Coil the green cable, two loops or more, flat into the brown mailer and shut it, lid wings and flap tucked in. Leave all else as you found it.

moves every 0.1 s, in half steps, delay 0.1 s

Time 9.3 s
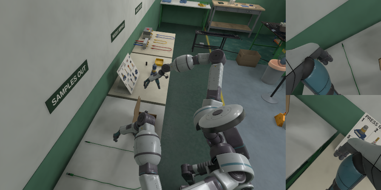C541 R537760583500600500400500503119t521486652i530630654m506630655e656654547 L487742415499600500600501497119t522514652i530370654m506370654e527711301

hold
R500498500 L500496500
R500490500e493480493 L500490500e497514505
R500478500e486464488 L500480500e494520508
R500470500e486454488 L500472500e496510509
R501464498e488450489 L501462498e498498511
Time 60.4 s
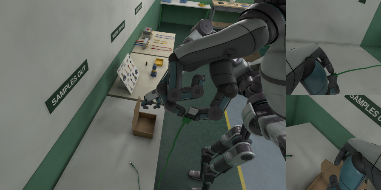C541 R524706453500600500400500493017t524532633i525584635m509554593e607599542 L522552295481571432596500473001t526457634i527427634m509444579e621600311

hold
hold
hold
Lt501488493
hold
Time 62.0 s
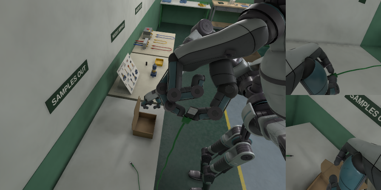C541 R524706453500600500400500493017t524532633i525584635m509554593e607599542 L522552295481571432596500473001t525457633i527427634m509444579e621600311

R477556448500488500500e454558476
R469568433499482502500e439600487
R465576428499480502500e433634498
R466580429499482502500e440630488
R467576431499482502500
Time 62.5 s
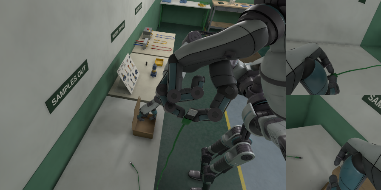C541 R517723437500600500402501479017t524532633i525584635m509554593e594619537 L521553294481571432596499473001t525457633i527427634m509444579e621600310

R469574428499482502500 Lt500489493
R470572426499480502500
R470576426499480502500e468594451
R467578427499482502500e473598450
R465580430497482501500e478584439
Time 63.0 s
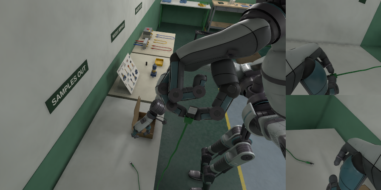C541 R508743418501600501407501462017t524532633i525584635m509554593e583643525 L522552294481571432596500473001t524457633i527427635m509444579e621600311

R462574431498482503500e484570431
R466574429498482503500e487588433
R470576426499480502500e493622442
R468572430499482502500e504636445
R472560445498486503500e509616451
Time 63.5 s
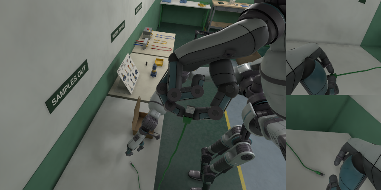C541 R499764400501600500416501446017t524532633i525584635m509554593e579668507 L522553295481571432596500473001t524456633i527427635m509444579e621600311

R478542461498490503500e511580459
R489522480e507542478
hold
R500498500
hold
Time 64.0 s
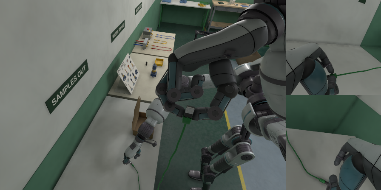C541 R495771393500600500419500442017t524532633i525584635m509554593e580686498 L522552295481571432596500473001t524456633i527427635m509444579e621600311

hold
hold
R499500497
hold
R501500498
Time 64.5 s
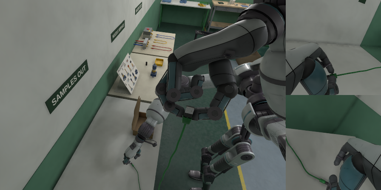C541 R495772392500600499419500442017t524532633i525584635m509554593e580687498 L521553295481571432596499473001t524456633i527427635m509444579e621600311

Lt502489495
hold
hold
hold
hold
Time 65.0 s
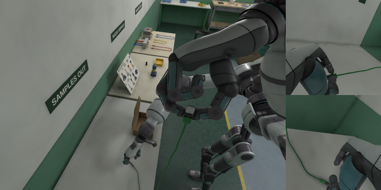C541 R495772392500600499419500442017t524532633i525584635m509554593e580687498 L522552295481571432596500473001t524456633i527427635m509444579e621600310

hold
hold
hold
hold
R500514500500498500500e504522501
R502528501e510546500
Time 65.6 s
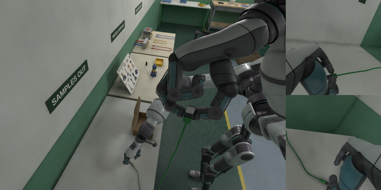C541 R495772392500600499419500442017t524532633i525584635m509554593e580687498 L522552295481571432596500473001t524456633i527427635m509444579e621600310

R502548504e516568499
R501554506502500501500e521574495
R504554505e522568493
R502544501e514546493
R500536500e510526492
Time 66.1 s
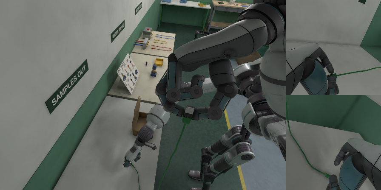C541 R496784393501600500419501441017t524532633i525584635m509554593e585703497 L521553295481571432596499473001t524456633i527427635m509444579e621600311

R503536499e508520491
R500530500e507514490
R501528503
R502522501
R499514502
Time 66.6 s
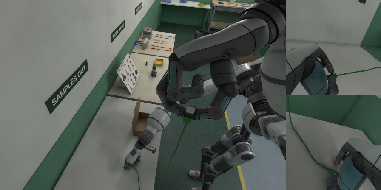C541 R496793393500600500419500441017t524532633i525584635m509554593e587708494 L522552295481571432596500473001t524456633i527427635m509444579e621600311

hold
hold
hold
hold
R500512500
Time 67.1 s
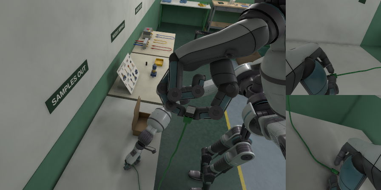C541 R496793393500600500419500441016t524532633i526584634m509554593e587709494 L522553295481571432596499473001t524456633i527427635m509444579e621600310

Rt500501501i500500502
R502514501t500505501i500497502 Lt503489495i502510494
hold
Rt500504500i500496501
Ri500496501
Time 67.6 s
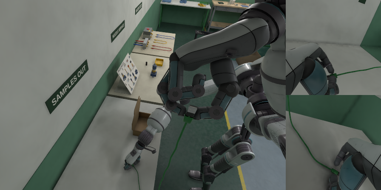C541 R496793393500600500419499441013t524535633i526582634m509554593e587709494 L522552295481571432596500473001t525457633i527427634m509444579e621600311

R501514503i500496501
Rt500502500i500496501
Ri500497501
Rt500503501i500497502
Ri500497502
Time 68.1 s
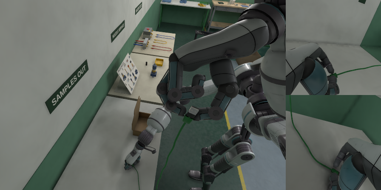C541 R496793393500600500419500441008t524537632i527577634m509554593e587709494 L522552295481571432596499473001t525457634i527428633m509444579e621600310

Rt500503501i500497502
Rt500504500i500496501
Ri500496501
Rt500504500i500496501
Ri500497501
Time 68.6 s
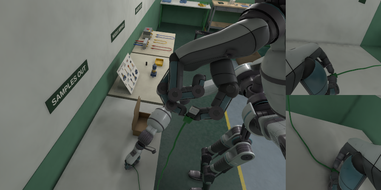C541 R496793393500600500419500441001t523541633i527572634m509554593e587709494 L522552295481571432596500473001t525457634i527428633m509444579e621600311

Rt500504500i500497501
Rt501501499i500499500m500500499
Rt501502499m500500497
Rt501503499i500497500
Rm500500497
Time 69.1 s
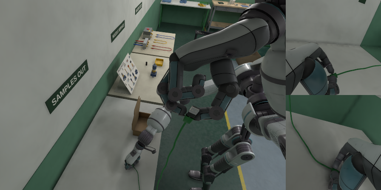C541 R496793393500600500419500441000t523543632i527570634m509554592e587709494 L522552295481571432596500473001t525457634i527428633m509444579e621600311

Rm500500497
hold
hold
Li501509497
hold
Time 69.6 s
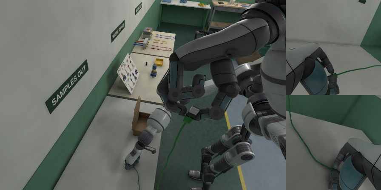C541 R496793393500600500419499441000t524544633i527570634m509554588e587709494 L522552295481571432596500473001t525457634i527428633m509444579e621600310

hold
hold
R501506503 L494510508500504500500
R501498503 L492520519501510498500
R501490503 L489526527502514497500
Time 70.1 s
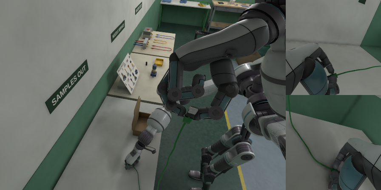C541 R496793393500600500419500441000t524544633i527570635m509554588e587709494 L522553295480571432596500472001t525457634i527427635m509444579e621601310

R501484503 L489528531503516495500
R499478502t501503499i501496498 L489536538503518495500
R502472501t501504499m500500499 L490540544503520495500
R503464502502498501500t501505498i501496498m500500498 L486544546503522495500
R504456505505494503500t501506497i501496498e489468519 L484546545506524495500
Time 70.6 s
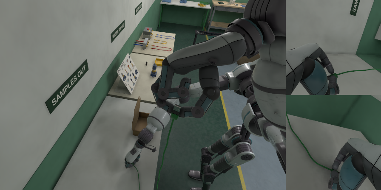C541 R496788393500600500419500441000t524544633i528568634m509554588e586707496 L519561305473573437590497457001t525457634i527427635m509444579e620607307

R506436509508492506500t501507497i501495498m500500498e484454528 L484546545506524495500
R507416514510490507500e484444535 L484544545505522493500
R509408516510488510500t501508496i501494497m500501498e484442535 L486546546505522493500
R509406516510488510500e486440531 L487542547505524493500
R510406517512488508500e488440528 L486544546505524493500
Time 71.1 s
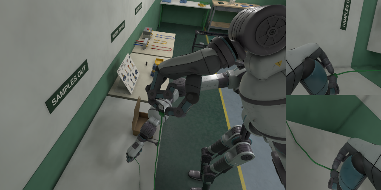C541 R497769396492599507424499435000t524544634i528568635m509554585e582694504 L515573317464576446579494439001t525457634i527427635m509444579e619613304

R509402516512488508500t501509495i501493496m500500498e489436527 L484544545506522495500
R506402519512490508500e491436528 L485546543506522495500
R508406520510490507500t501511495i501491496m500500498e492438529 L485546543505522493500
R509404526508486506500e496440534 L484544545505522493500
R507402529505482506500t501512494m500500498e502442540 L486542546505522493500i502510494
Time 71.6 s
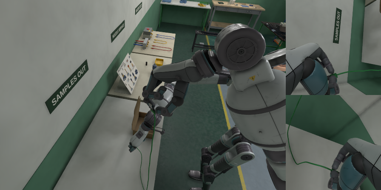C541 R499743402483597516432500427000t524544634i528568634m509555582e580678513 L511585330458580457564493424001t525457634i527427635m509444579e617619302

R506402533504482505500t502513493i502490495e504444544 L486542546505524496500
R508404534504482505500e505446542 L486544546505524496500
R507404536504482505500m500501498e507448543 L485546543505522493500
R507400536504482505500 L483542542505522493500
R506400538504482505500 L482544544505522493500
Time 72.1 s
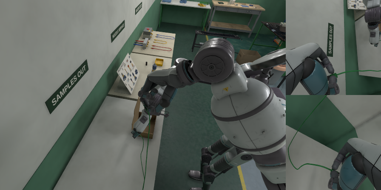C541 R501716410473595516445499417000t524544634i528567635m509555580e581662525 L507596343454583469547493412001t525457634i527428634m509444579e614624302

R506400538504482505500 L484544545503522495500e488510504
R506402538504482505500 L486542546503522495500
R507402536504482505500e513452531 L487542544505524493500
R506408533504482505500e512456525 L485544543505524493500t501488493i502509495
R504408529504484505500e513460521 L482542544505522496500
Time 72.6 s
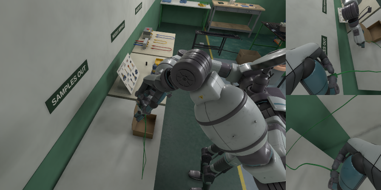C541 R503689420465593514460499408000t524544634i528567635m509556578e585650535 L503608356453586481527493404001t525457634i527428634m509444579e610627303

R502406526503486502500e511460512 L482540544505522496500
R500410524502490501500e509462508 L484546545505522493500
R500408522500492500500e508462503 L484546545505522493500
R501406520500492500500e508462498 L485542543503522495500
R500406517501492498500e507460493 L485540543503522495500
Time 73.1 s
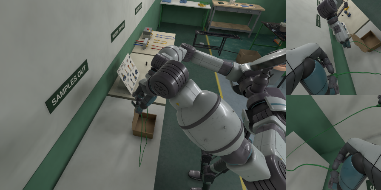C541 R504664427461591512471500404000t524544634i528567635m509556578e588640539 L499620369455589494506496400001t525457634i527428634m509444579e604631307

R500412514501492498500e505462486 L484542545503522495500
R501414513500492500500e506464487 L484540538503520495500
R498414513500492500500e506464485 L487532533503518495500
R499432512500494500500e505470486 L491526528502514497500
R500456507500496500500 L493522522502510497500
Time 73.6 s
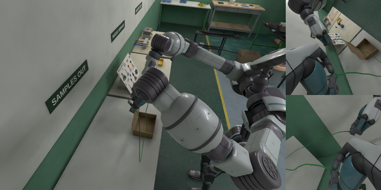C541 R504639431460591509479500402000t524544634i528567635m509556578e589629536 L495630380459591505486499401001t525457634i527428634m509444579e597633312

R499472504 L495510514501506498500
hold
R500504500 L500502500
hold
hold
